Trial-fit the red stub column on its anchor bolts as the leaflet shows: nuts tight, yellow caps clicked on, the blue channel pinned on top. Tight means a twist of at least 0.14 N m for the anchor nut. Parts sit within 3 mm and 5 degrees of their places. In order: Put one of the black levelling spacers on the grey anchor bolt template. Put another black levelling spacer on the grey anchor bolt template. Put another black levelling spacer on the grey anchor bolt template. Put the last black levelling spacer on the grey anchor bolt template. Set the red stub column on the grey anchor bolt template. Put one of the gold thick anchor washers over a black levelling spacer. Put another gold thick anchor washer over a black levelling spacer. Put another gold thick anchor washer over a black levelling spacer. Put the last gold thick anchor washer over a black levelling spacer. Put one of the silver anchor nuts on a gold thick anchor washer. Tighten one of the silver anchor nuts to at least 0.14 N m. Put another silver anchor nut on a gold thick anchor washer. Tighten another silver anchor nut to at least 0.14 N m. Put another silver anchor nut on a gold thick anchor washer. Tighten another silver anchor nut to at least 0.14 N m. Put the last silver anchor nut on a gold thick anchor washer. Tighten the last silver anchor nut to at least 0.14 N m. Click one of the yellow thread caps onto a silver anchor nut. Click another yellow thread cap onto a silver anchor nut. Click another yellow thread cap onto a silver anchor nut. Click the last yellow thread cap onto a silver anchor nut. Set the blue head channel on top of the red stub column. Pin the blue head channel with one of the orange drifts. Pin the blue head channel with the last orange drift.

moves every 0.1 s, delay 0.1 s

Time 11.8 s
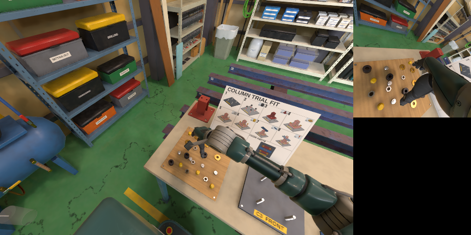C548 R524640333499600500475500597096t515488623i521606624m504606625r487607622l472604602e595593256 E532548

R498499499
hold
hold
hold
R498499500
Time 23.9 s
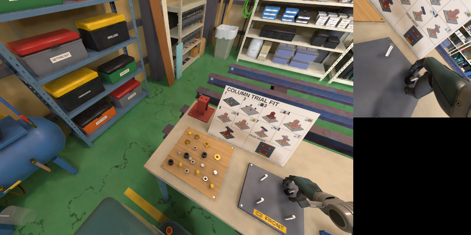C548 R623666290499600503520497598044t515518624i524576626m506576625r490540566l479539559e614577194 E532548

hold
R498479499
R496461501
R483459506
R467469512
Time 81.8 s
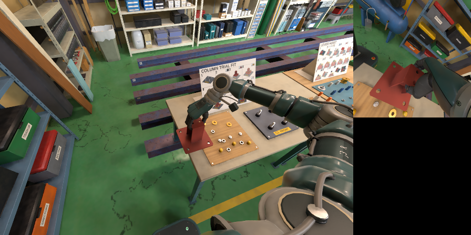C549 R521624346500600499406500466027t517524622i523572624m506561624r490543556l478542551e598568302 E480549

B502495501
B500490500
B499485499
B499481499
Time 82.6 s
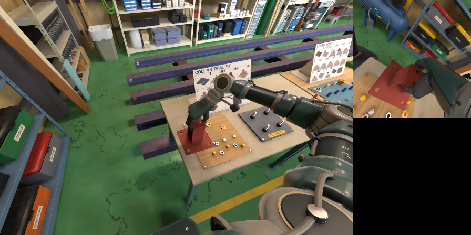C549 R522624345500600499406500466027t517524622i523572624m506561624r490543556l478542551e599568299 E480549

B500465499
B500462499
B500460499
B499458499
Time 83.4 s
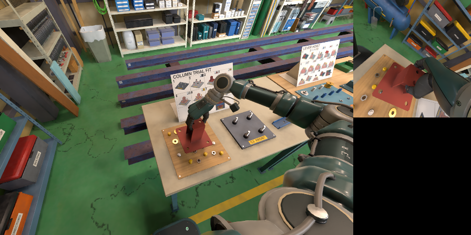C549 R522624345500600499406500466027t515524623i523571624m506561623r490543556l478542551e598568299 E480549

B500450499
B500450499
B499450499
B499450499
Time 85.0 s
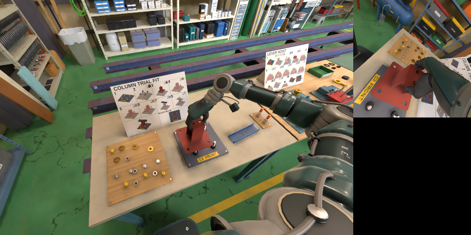C549 R521624345500600499406500466027t515524623i523571624m506561623r490543556l478542551e598568299 E480549

B500477500
B500481500
B500484499
B499488499
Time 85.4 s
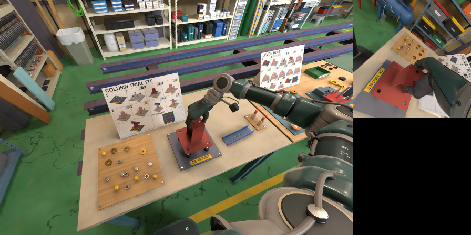C549 R521624345500600499406500466027t516524623i523571624m506561623r490543556l478542551e599568299 E480549

B500492500
hold
hold
hold
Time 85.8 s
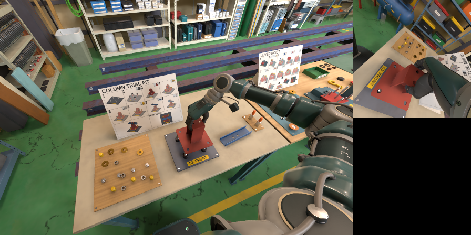C549 R521624345500600499406500466027t516524623i523571624m506561623r490543556l478542551e600568299 E480549

hold
hold
R500495498
R498497498
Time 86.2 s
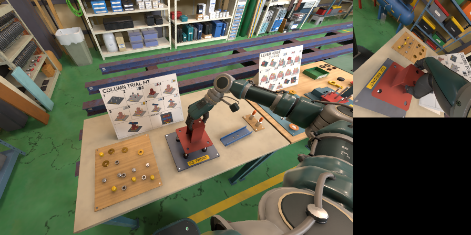C549 R521624345500600499406500466027t515524623i523571624m506561623r490543556l478542551e600568299 E480549

R495499498500499499500
R493502499
R493503499501499499500
R496500498
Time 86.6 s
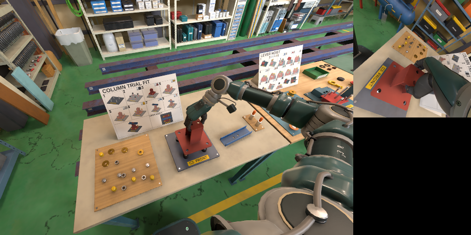C549 R520627345502600499406501465027t516524623i523571624m506561623r490543556l478542551e599569301 E480549

R498496498
hold
hold
R498496498499500499500
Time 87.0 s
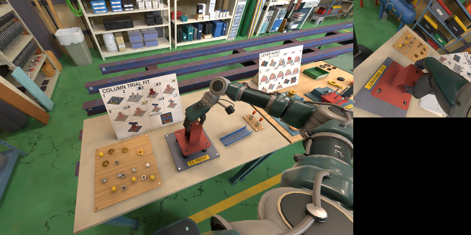C549 R519628345502600499406502465027t516524623i523571624m506561623r490543556l478542551e598570301 E480549

R498498498
R498499499499500499500
R499499498
R500499498
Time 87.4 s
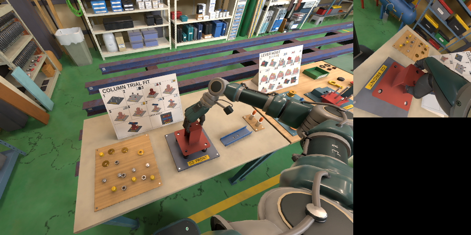C549 R519630345504600497406502465027t515524623i523571624m506561623r490543556l478542551e597570302 E480549

R500500498
R499501499
R499502498
R499503498
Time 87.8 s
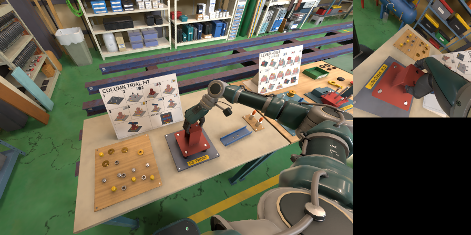C549 R519633345504600497406502465027t515524623i523571624m506561623r490543556l478542551e597571302 E480549

R499504498
R499505498
R499504498
R499502498
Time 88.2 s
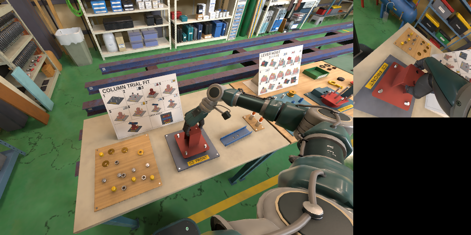C549 R519637345504600497406502465027t515524623i523571624m506561623r490543556l478542551e596573302 E480549

R499500499
R499499499
R499498498
hold
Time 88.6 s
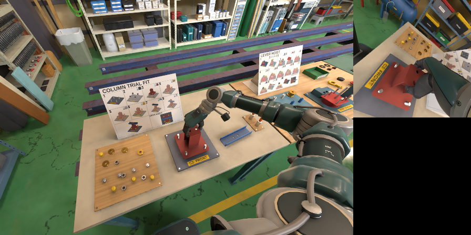C549 R519639345503600498406502465027t515524623i523571624m506560623r490543556l478542551e596574303 E480549

hold
R499503498t501516497i500493499m499494498
Rt500499500i500500501m500500501
R500502498i500501500m500501500
Rt500499500i500501500m500502500
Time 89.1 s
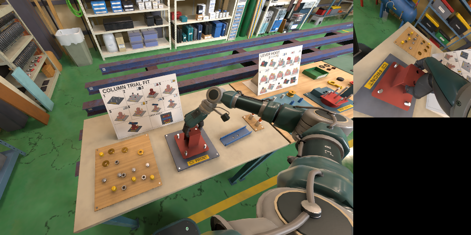C549 R519640346503600498406502465029t515522623i523572624m506561623r490543556l478542551e596574303 E480549

Ri500502500m500502500
Rt500499500i500503500m500503500
Rt500492501i500510501m500514501r500498503l500499503
Rt500483501i500515501m500522501r500498508
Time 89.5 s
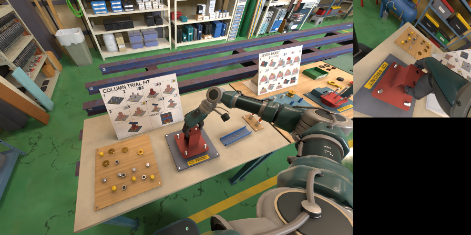C549 R519639346503600498406502465035t515519623i523575624m506564624r490543556l478542551e596574303 E480549

Rt500479501i500518501m500524501l501498506
Rt500486500i500514500m500518500r500499506l501499503
Rt500494500i500506500m500510500r500500506
Ri501500500m500505500r500500507l500500502
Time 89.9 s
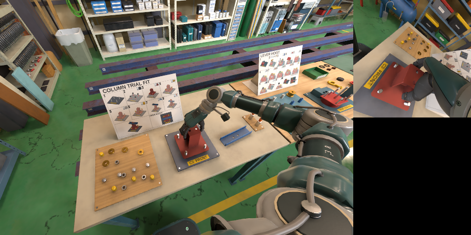C549 R519639346502600498406502465079t515499624i523596626m506591625r490540563l478540556e596574303 E480549

Ri500498500r500501507
Rr500501506
Rl500500502
Rr500501502
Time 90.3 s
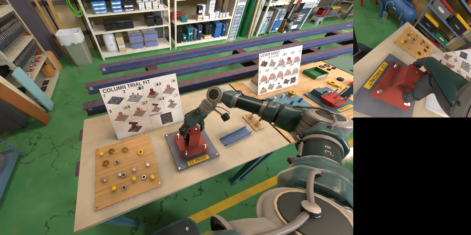C549 R519639346502600498406501465080t515499624i523594626m506594625r490540571l478540558e596574303 E480549

Rr500502501
R500494497r500502500
R500478497r500501498
R494468497500503499500r500498497
R485471495499508499500r500498496
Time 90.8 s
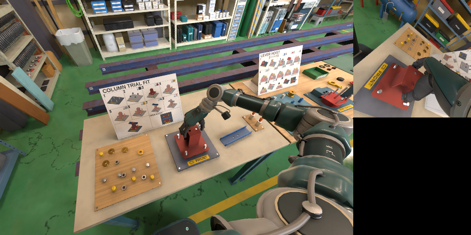C549 R519635346503600498406502465080t515499624i523594626m506594625r490542571l478540559e597573303 E480549

R476479495499512500500r500499497e497494505
R470487495499513500500e494497507
R475494495499510500500
R487498496499505500500
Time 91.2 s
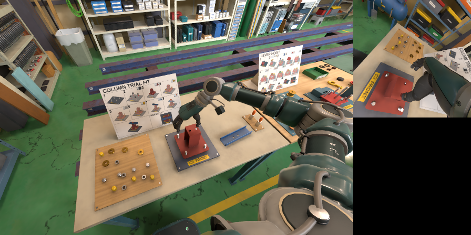C549 R510625344503600496402502480080t515499624i523594626m506594625r490540567l478540559e595570305 E480549

hold
hold
hold
hold
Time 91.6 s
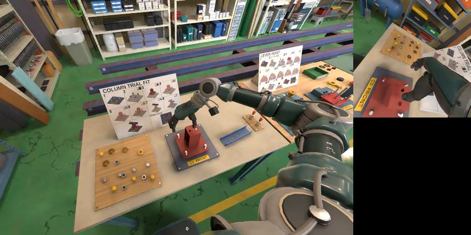C549 R507625343503600495401502484080t515499624i523594626m506594625r490540567l478540559e595571305 E480549

R499500499
R500501500
hold
hold
hold
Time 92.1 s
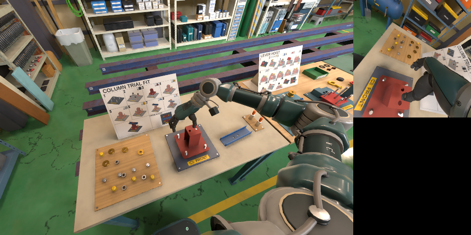C549 R507626344503600495401502484080t515499624i523594626m506594625r490540567l478540559e595571305 E480549

Ri500501500m500499500
Rt500498500i498504500m499488499
Rt500494500i495508500m498462482
Rt500491499i493509498m499455463
Rt500492499i494506498m501468457
Rm501486472
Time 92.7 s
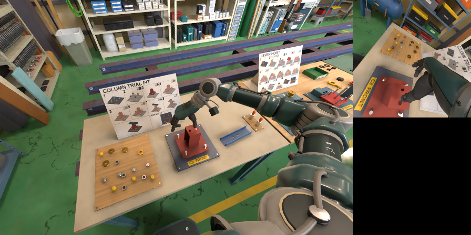C549 R507626344503600495401502484072t515493624i519603625m505557606r490540567l478540559e595571305 E480549

Rm501496489
Rm501499493
hold
R490499497500502500500t501505501i500495500m500500497
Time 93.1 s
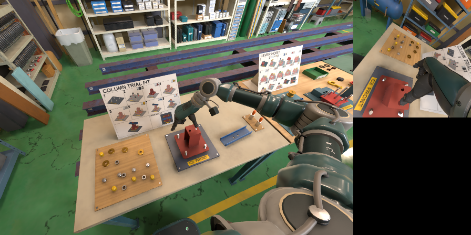C549 R507626344503600495401502484070t515488623i515602625m506544578r490540567l478540559e595571305 E480549

R474500495500507500500t501510501i500489500
R460504492499512500500t500513501i500490500
R455511491499515500500t500511498i500494498
R457516492499517500500t500511493i500493490
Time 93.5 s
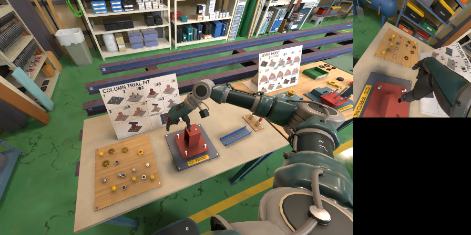C549 R497626342502600494400502494054t516498624i515591626m506544575r490540567l478540559e590573309 E480549

R461518492499518501500t500512485i500489483e480511511
R464518492499518501500t501510485i501490484
R466518493499517501500t500504491i500498492
R466519493499517501500i500501500
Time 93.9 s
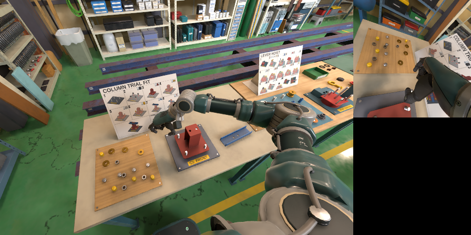C549 R480634339500600491402502520032t516514611i516578610m506544575r490540567l478540559e581578314 E480549

R467520493499518501500t500505499i500497501m500500499r500500498l501500499
R467522493499518501500t500502498i500498499m500500499r500500499l501500500
R468524493499518501500t500504500i500497499
R467528493499518502500t500506499i501494498m500500497r500501498l500500498
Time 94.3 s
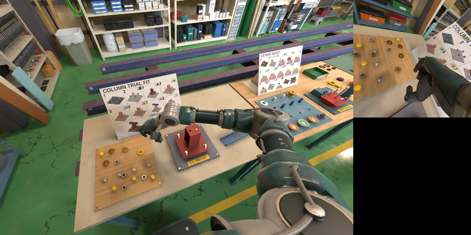C549 R466643337496599489410502545028t516517608i516576609m506544574r490540565l479540559e571587316 E480549

R467533493500518502500t500499499i500501499m500500501r500500501l500499500
R472537494500515501500r500500501
R481538496500511500500t500496500m500500502e478525490
R490530497500507500500l500500501e487516492
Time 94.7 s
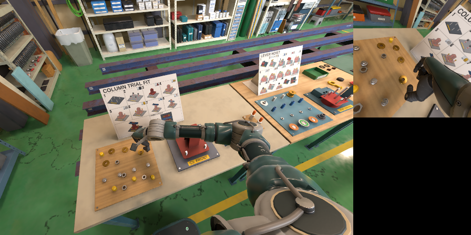C549 R452656335491599489424501565027t516518606i516576607m506544574r490540566l479539559e558601313 E480549

R497515498
hold
hold
hold
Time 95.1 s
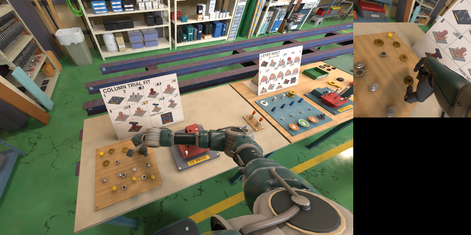C549 R450665334490599489428501570029t516517607i516577607m506544574r490540566l479539560e554605311 E480549

R499507499501501500500
R499514499
R499515499
R500512499
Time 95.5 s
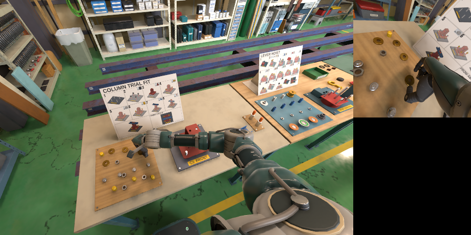C549 R450668334490599490429500571029t516517607i516577607m506544574r490540566l478539560e554606310 E480549

R500510499
R499508498
R499504498
hold
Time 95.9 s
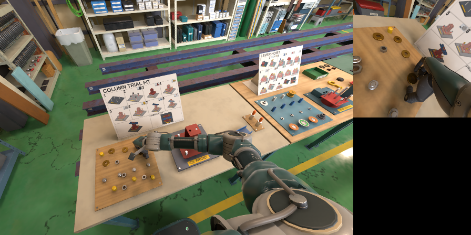C549 R449672334490599490429500571029t516517607i516577607m506544574r490540566l478539560e553608309 E480549

hold
Rt501506500i500495501
hold
Ri501495500
Ri501495500
